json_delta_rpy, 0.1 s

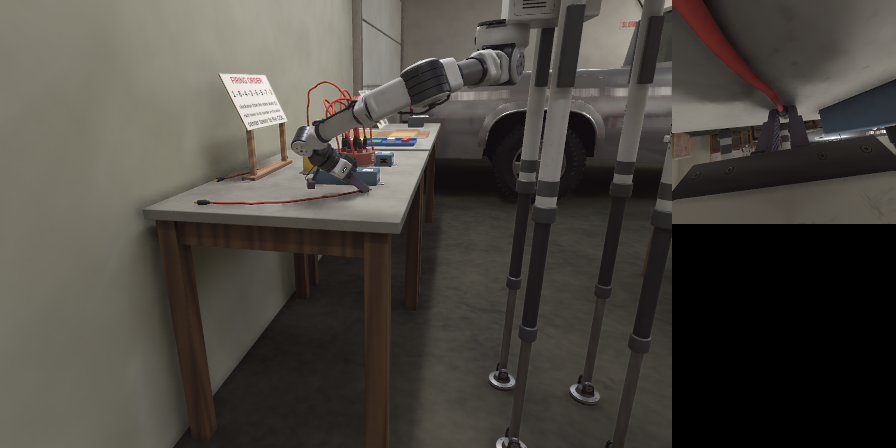R 601 105 816, -61 -45 -65, 60 -80 0, 14. Base. Camera 350 1302 1102, 26 -92 -31, -97 -26 -3

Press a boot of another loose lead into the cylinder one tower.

{"arm": {"position": {"x": -0.1, "y": -0.1, "z": 1.8}, "grip": 0.00}}
